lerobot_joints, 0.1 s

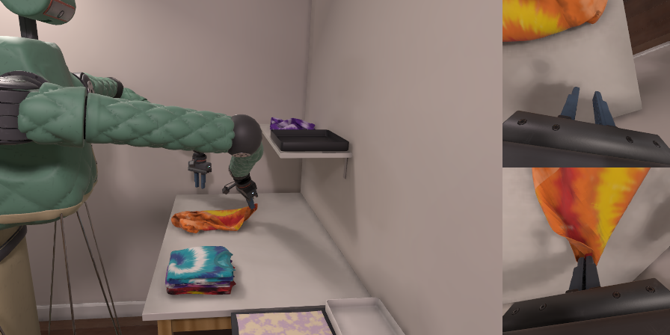R joints 83 -10 -117 74 -115 47 -98, 734 394 872, 32 28 -91, -34 92 17, 2. L joints 6 90 -37 112 77 -62 76, 520 638 894, 0 0 -100, -76 64 0, 26. Torso joints 822. Base. Camera 442 -1068 1472, 19 94 -27, 98 -19 2
{"right_j1.pos": 82.8, "right_j2.pos": -10.0, "right_j3.pos": -116.6, "right_j4.pos": 74.2, "right_j5.pos": -114.7, "right_j6.pos": 47.5, "right_j7.pos": -98.4, "right_grip.pos": 2, "left_j1.pos": 6.2, "left_j2.pos": 90.1, "left_j3.pos": -36.9, "left_j4.pos": 112.1, "left_j5.pos": 76.8, "left_j6.pos": -61.7, "left_j7.pos": 75.5, "left_grip.pos": 24, "t1.pos": 822.2, "forward.pos": 0.0, "left.pos": 0.0, "turn_left.pos": 0.0}

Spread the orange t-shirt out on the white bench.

{"right_j1.pos": 80.8, "right_j2.pos": -10.8, "right_j3.pos": -116.4, "right_j4.pos": 68.5, "right_j5.pos": -111.3, "right_j6.pos": 46.4, "right_j7.pos": -103.4, "right_grip.pos": 0, "left_j1.pos": 6.2, "left_j2.pos": 90.1, "left_j3.pos": -36.9, "left_j4.pos": 112.1, "left_j5.pos": 76.8, "left_j6.pos": -61.7, "left_j7.pos": 75.5, "left_grip.pos": 24, "t1.pos": 822.2, "forward.pos": 0.0, "left.pos": 0.1, "turn_left.pos": 0.0}
